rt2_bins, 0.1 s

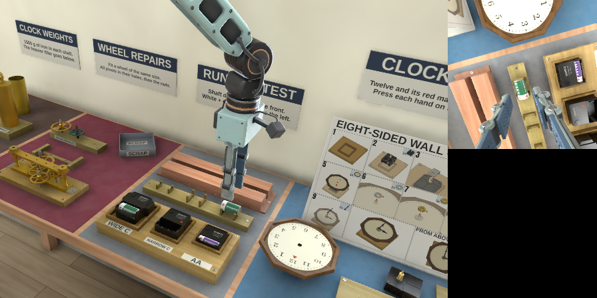R 599 -47 103, 0 -1 -100, -89 -46 0, 38. Camera 163 -526 575, 55 66 -51, 80 -60 9

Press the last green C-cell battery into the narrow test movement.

0 128 128 123 128 128 128 185
